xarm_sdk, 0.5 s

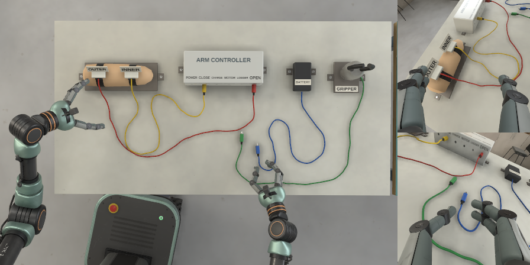R 521 -460 51, 74 33 -59, 57 -78 27, 27, tips 0 -23 145, 12 22 147, -12 21 146. L 617 133 169, 45 -52 -73, -85 -50 -17, 126, tips 0 75 145, 12 -74 147, -12 -74 147. Base. Camera 614 -224 1538, -1 0 -100, 20 -98 -1
right.set_servo_cartesian([521.2, -459.8, 50.6, 155.2, -49.7, 55.5])
right.set_gripper_position(184)
right.move_thumb(0.0, -22.7, 145.3)
right.move_index(11.5, 21.9, 146.5)
right.move_middle(-11.5, 21.4, 146.4)
left.set_servo_cartesian([616.7, 133.1, 168.8, -167.1, -41.6, -68.0])
left.set_gripper_position(850)
left.move_thumb(0.0, 75.2, 145.4)
left.move_index(11.5, -74.1, 146.5)
left.move_middle(-11.5, -74.1, 146.5)
base.move(0.0, 0.0, 0.0)

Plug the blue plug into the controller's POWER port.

right.set_servo_cartesian([540.2, -451.5, 45.8, 154.8, -49.3, 56.3])
right.set_gripper_position(188)
right.move_thumb(0.0, -22.7, 144.8)
right.move_index(11.5, 21.9, 146.6)
right.move_middle(-11.5, 22.2, 146.5)
left.set_servo_cartesian([616.4, 133.2, 168.9, -167.1, -41.7, -67.9])
base.move(0.1, 0.0, 0.0)
